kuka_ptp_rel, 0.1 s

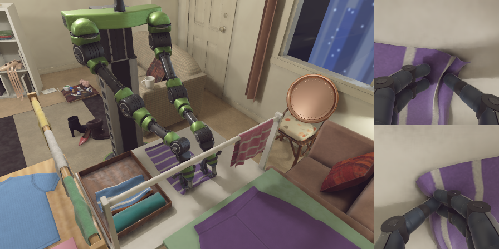R joints -15 52 30 -16 -46 -154, 781 -61 28, -2 0 -100, -100 7 2, 0, tips 0 -4 146, 12 5 147, -12 5 147. L joints -11 45 41 -11 -49 -163, 770 99 18, -2 1 -100, 100 2 -2, 18, tips 0 18 145, 12 -17 147, -12 -16 147. Torso joints 551. Base. Camera 1386 -563 1004, -63 50 -59, 60 80 5

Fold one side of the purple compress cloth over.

R: GRIP(0.1)
L: GRIP(9.4)
L: SET_thumb({thumb_x 0.0, thumb_y -1.1, thumb_z 0.0})
L: SET_index({index_x 0.0, index_y 1.5, index_z 0.0})
L: SET_middle({middle_x 0.0, middle_y 1.7, middle_z -0.5})
